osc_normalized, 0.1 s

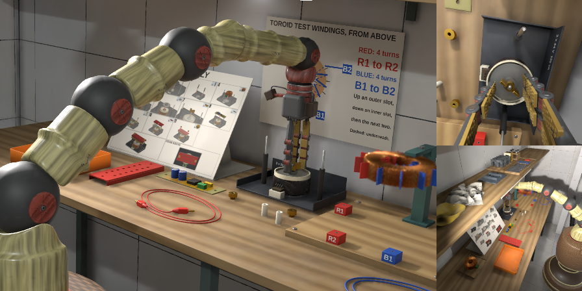R 832 -35 86, -1 0 -100, 99 17 -1, 50. Base. Camera -682 -997 585, 76 60 -25, 63 -77 6

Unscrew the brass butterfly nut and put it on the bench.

[-0.003, 0.001, 0.002, 0.000, 0.004, -0.323, 0.24, 0.000, 0.000, 0.000]
